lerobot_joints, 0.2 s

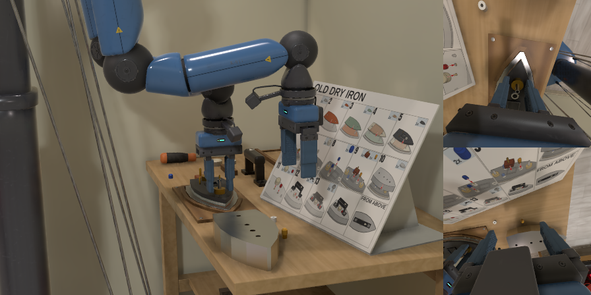R joints 14 -1 102 0 -101 -14, 421 -300 942, 0 0 -100, 0 -100 0, 94. L joints -51 5 79 0 -84 139, 317 -81 854, 0 0 -100, -100 4 0, 34. Torso joints 841. Base. Camera -77 -1615 1296, 25 94 -22, 97 -26 -3
{"right_j1.pos": 13.9, "right_j2.pos": -0.8, "right_j3.pos": 101.6, "right_j4.pos": 0.0, "right_j5.pos": -100.8, "right_j6.pos": -13.9, "right_grip.pos": 100, "left_j1.pos": -51.3, "left_j2.pos": 4.9, "left_j3.pos": 79.1, "left_j4.pos": 0.2, "left_j5.pos": -84.0, "left_j6.pos": 139.2, "left_grip.pos": 36, "t1.pos": 841.5, "forward.pos": 0.0, "left.pos": 0.0, "turn_left.pos": 0.0}

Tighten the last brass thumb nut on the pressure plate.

{"right_j1.pos": 13.9, "right_j2.pos": -0.8, "right_j3.pos": 101.6, "right_j4.pos": 0.0, "right_j5.pos": -100.8, "right_j6.pos": -13.9, "right_grip.pos": 100, "left_j1.pos": -51.3, "left_j2.pos": 4.9, "left_j3.pos": 79.2, "left_j4.pos": 0.1, "left_j5.pos": -84.0, "left_j6.pos": 159.9, "left_grip.pos": 36, "t1.pos": 841.5, "forward.pos": 0.1, "left.pos": 0.1, "turn_left.pos": 0.0}
